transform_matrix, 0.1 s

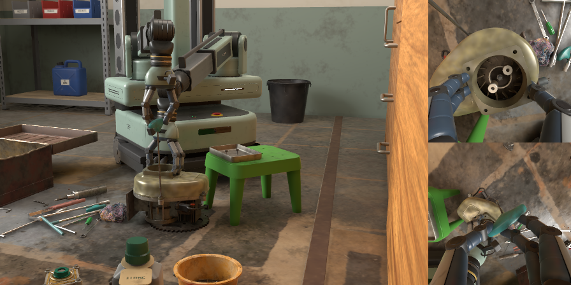R 627 -358 340, 3 -6 -100, 10 -99 6, 24, tips 0 -19 147, 12 37 150, -12 7 146. L 528 -313 166, 10 -15 -98, -89 -45 -2, 88, tips 0 53 145, 12 -54 146, -12 -51 145. Camera 1989 -900 585, -87 45 -21, 46 89 0
right matrix: 0.995 0.095 0.025 0.627 0.096 -0.994 -0.059 -0.358 0.019 0.062 -0.998 0.340; gripper: 0.024; thumb: 0.000 -0.019 0.147; index: 0.012 0.037 0.150; middle: -0.012 0.007 0.146
left matrix: 0.437 -0.893 0.105 0.528 -0.880 -0.449 -0.154 -0.313 0.185 -0.025 -0.983 0.166; gripper: 0.088; thumb: 0.000 0.053 0.145; index: 0.012 -0.054 0.146; middle: -0.012 -0.051 0.145

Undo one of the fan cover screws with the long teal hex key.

right matrix: 0.961 0.275 0.030 0.626 0.276 -0.959 -0.060 -0.358 0.013 0.066 -0.998 0.338; gripper: 0.009; thumb: 0.000 0.013 0.131; index: 0.012 -0.011 0.132; middle: -0.012 0.002 0.144
left matrix: 0.318 -0.944 0.084 0.527 -0.930 -0.328 -0.166 -0.314 0.185 -0.025 -0.982 0.155; gripper: 0.073; thumb: 0.000 0.017 0.140; index: 0.012 -0.026 0.145; middle: -0.012 -0.022 0.143
